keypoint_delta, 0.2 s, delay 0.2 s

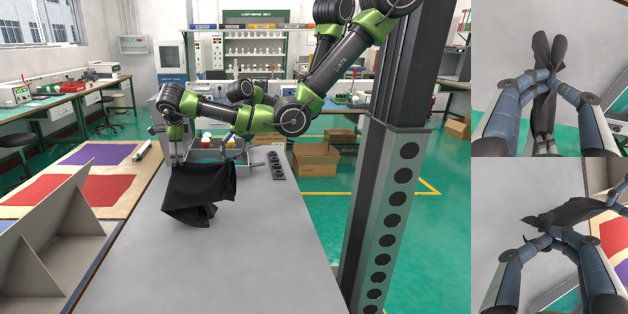R -28 385 908, -46 84 -28, -89 -44 14, 0, tips 0 -4 141, 12 7 144, -12 7 144. L -197 384 879, -1 100 0, -17 0 99, 0, tips 0 5 141, 12 -8 145, -12 -7 144. Base. Camera 634, 0 39 92, 100 1 0

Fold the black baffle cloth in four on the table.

R497491495499498498499498499t500518490i500485492m500484492 L497490497499499500499499500t500482490i500517492m500515493 B500500500
